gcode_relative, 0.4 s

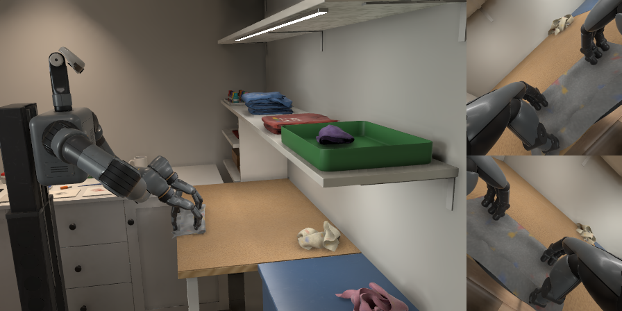R 460 -78 848, 3 0 -100, 100 0 3, 62, tips 17 6 125, 27 83 125, 6 86 125, -16 84 121. L 477 99 848, 3 1 -100, -99 15 -3, 61, tips 16 -5 124, 27 -81 125, 6 -85 125, -16 -84 121. Base. Camera 426 -1634 1463, 14 97 -22, 99 -15 -4

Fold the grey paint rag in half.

T1 G91 G1 X-5.8 Y0.5 Z-0.1 A0.0 B0.0 C0.0 S60.5
T1 M100 (thumb) -0.4 -4.7 -1.2
T1 M100 (index) 0.5 2.0 -0.2
T1 M100 (ring) 0.2 -1.5 0.0
T2 G91 G1 X-5.2 Y0.2 Z1.8 A0.0 B0.0 C0.0 S73.4
T2 M100 (thumb) 0.3 15.5 -0.4
T2 M100 (index) 1.3 -10.9 0.0
T2 M100 (middle) 0.0 -7.6 0.0
T2 M100 (ring) -1.4 -7.4 0.1
